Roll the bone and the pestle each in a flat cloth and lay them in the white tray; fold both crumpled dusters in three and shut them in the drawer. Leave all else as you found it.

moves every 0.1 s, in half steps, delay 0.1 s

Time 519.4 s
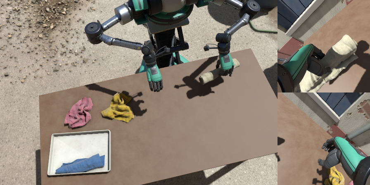C565 R504790395503599487527486405040t515519624i521574625m504574625r487574622l472577609e417750461 L598803419501600497473503596026t518485625i520442626m503446627r488449622l472412610e648773509

L460478451
L460478451496500499500
L458478449
L458480449
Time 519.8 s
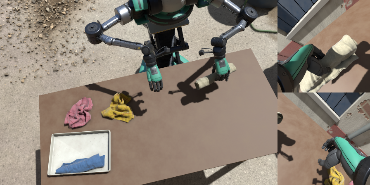C565 R504790395503599487527486405040t515519624i521574625m504574625r487574622l472577609e417751461 L590799409501600496473505596026t518485625i520442626m503446627r488449622l472412610e641773496

L458480451496500499500
L461482454
L466482459
L475486470
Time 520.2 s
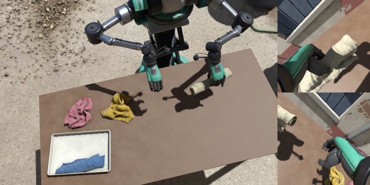C565 R504790395503599487527486405040t515519624i521574625m504574625r487574622l472577609e417751461 L582796398502600494473506596026t518485625i520442626m503446627r488449622l472412610e633773486

L483490481498500499500
L491494489
hold
hold
